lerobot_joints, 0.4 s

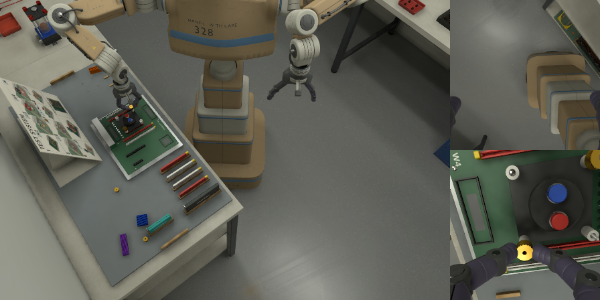R joints 94 68 -119 130 -69 -15 -151, 244 -382 85, 0 0 -100, 48 -87 0, 10, tips 0 -14 145, 0 13 145. L joints 143 28 -124 105 -73 42 -110, 369 254 360, 0 0 -100, 0 -100 0, 126, tips 0 75 146, 0 -74 147. Torso joints 558. Base. Camera 1125 69 1388, -47 -3 -88, -5 100 0
{"right_j1.pos": 94.2, "right_j2.pos": 68.5, "right_j3.pos": -119.0, "right_j4.pos": 129.8, "right_j5.pos": -69.2, "right_j6.pos": -15.1, "right_j7.pos": -150.8, "right_grip.pos": 8, "right_thumb_x.pos": 0.0, "right_thumb_y.pos": -14.2, "right_thumb_z.pos": 145.2, "right_index_x.pos": 0.0, "right_index_y.pos": 12.8, "right_index_z.pos": 145.1, "left_j1.pos": 143.0, "left_j2.pos": 27.8, "left_j3.pos": -124.2, "left_j4.pos": 105.1, "left_j5.pos": -72.9, "left_j6.pos": 41.7, "left_j7.pos": -110.4, "left_grip.pos": 100, "left_thumb_x.pos": 0.0, "left_thumb_y.pos": 74.6, "left_thumb_z.pos": 146.0, "left_index_x.pos": 0.0, "left_index_y.pos": -74.0, "left_index_z.pos": 146.6, "t1.pos": 557.6, "forward.pos": 0.0, "left.pos": 0.0, "turn_left.pos": 0.0}

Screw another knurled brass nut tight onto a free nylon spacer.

{"right_j1.pos": 91.8, "right_j2.pos": 69.1, "right_j3.pos": -116.2, "right_j4.pos": 129.7, "right_j5.pos": -70.1, "right_j6.pos": -15.5, "right_j7.pos": -96.4, "right_grip.pos": 0, "right_thumb_x.pos": 0.0, "right_thumb_y.pos": 7.0, "right_thumb_z.pos": 134.4, "right_index_x.pos": 0.0, "right_index_y.pos": -16.0, "right_index_z.pos": 128.6, "left_j1.pos": 142.8, "left_j2.pos": 27.8, "left_j3.pos": -124.2, "left_j4.pos": 105.2, "left_j5.pos": -72.8, "left_j6.pos": 41.6, "left_j7.pos": -110.3, "left_grip.pos": 100, "left_thumb_x.pos": 0.0, "left_thumb_y.pos": 74.6, "left_thumb_z.pos": 146.0, "left_index_x.pos": 0.0, "left_index_y.pos": -74.0, "left_index_z.pos": 146.6, "t1.pos": 558.4, "forward.pos": -0.1, "left.pos": -0.1, "turn_left.pos": 0.0}
